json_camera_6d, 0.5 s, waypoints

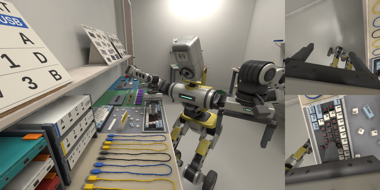R 68 110 827, 2 100 2, -100 2 6, 0. L 314 134 428, 3 94 35, -82 -17 54, 110. Base. Camera 1239, -4 -94 -35
{"right": {"position": [0.068, 0.110, 0.827], "rotation": [-0.056, 0.019, -0.998, -0.998, 0.016, 0.057], "gripper": 0.000}, "left": {"position": [0.314, 0.134, 0.428], "rotation": [-0.570, 0.308, -0.762, -0.821, -0.174, 0.544], "gripper": 0.110}, "base": [0.000, 0.000, 0.000]}

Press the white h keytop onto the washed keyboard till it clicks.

{"right": {"position": [0.069, 0.119, 0.832], "rotation": [-0.055, 0.026, -0.998, -0.998, 0.019, 0.055], "gripper": 0.000}, "left": {"position": [0.314, 0.134, 0.428], "rotation": [-0.570, 0.308, -0.762, -0.821, -0.174, 0.544], "gripper": 0.110}, "base": [0.000, 0.000, 0.000]}
